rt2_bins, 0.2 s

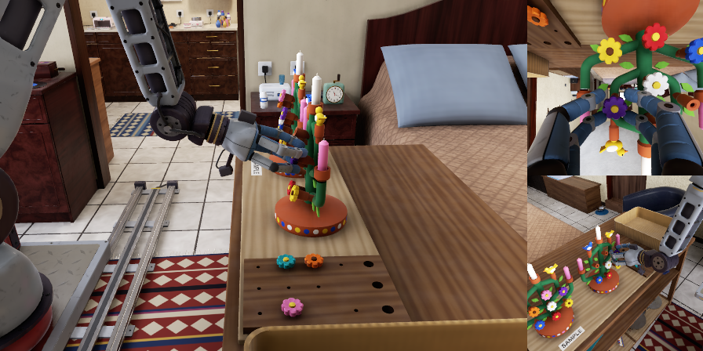R 741 338 192, 93 0 -36, -1 100 -2, 25, tips 19 -21 146, 18 20 146, -18 20 146, -18 -20 146. Base. Camera 652 -433 512, 3 90 -42, 100 -4 -1

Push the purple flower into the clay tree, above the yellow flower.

0 126 128 129 128 128 128 192 128 130 129 128 127 128 128 126 129 128 130 128 128 128 128
